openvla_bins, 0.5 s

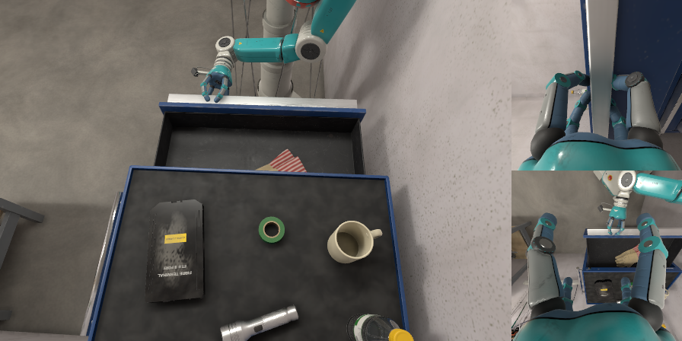R -225 -445 658, 2 40 92, 67 68 -31, 126, tips 0 -73 123, 72 0 123, 0 72 123, -72 0 123. L -133 -213 945, -18 90 -39, -67 18 72, 24, tips 0 19 120, 18 0 120, 0 -18 120, -9 0 115. Camera 880, -2 -40 -92

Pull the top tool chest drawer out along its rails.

128 128 128 128 128 128 255 128 128 128 128 128 128 128 128 128 128 128 128 129 129 130 128 128 128 233 128 167 131 164 128 131 128 91 131 82 128 135
